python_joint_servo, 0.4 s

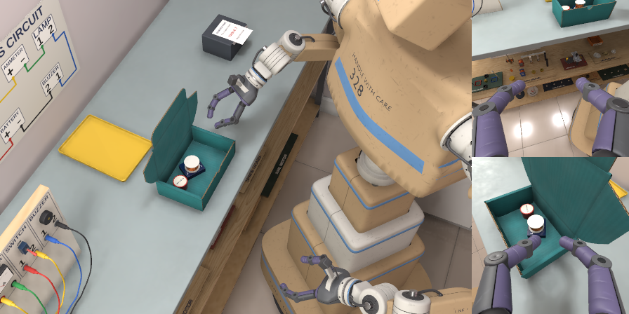R joints -25 7 17 137 -36 -52 120, 361 -304 137, 80 6 -60, 9 -100 2, 24, tips 0 -21 146, 0 20 147. L joints 6 43 -10 109 -60 -5 128, 377 198 126, 38 -74 -56, -89 -46 0, 70, tips 0 43 146, 0 -43 146. Torso joints 533. Base. Camera 734 638 1383, -24 -52 -82, -90 43 0
right.servo_j([-0.443, 0.120, 0.293, 2.385, -0.631, -0.902, 2.087])
right.gripper.move(0.024)
right.move_thumb(0.000, -0.021, 0.146)
right.move_index(0.000, 0.020, 0.147)
left.servo_j([0.101, 0.758, -0.180, 1.895, -1.051, -0.084, 2.230])
left.gripper.move(0.070)
left.move_thumb(0.000, 0.043, 0.146)
left.move_index(0.000, -0.043, 0.146)
torso.move(0.533)
base.move(0.000, 0.000, 0.000)

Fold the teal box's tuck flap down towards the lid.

right.servo_j([-0.443, 0.118, 0.293, 2.385, -0.630, -0.903, 2.085])
left.move_thumb(0.000, 0.044, 0.147)
base.move(0.033, 0.037, -0.245)
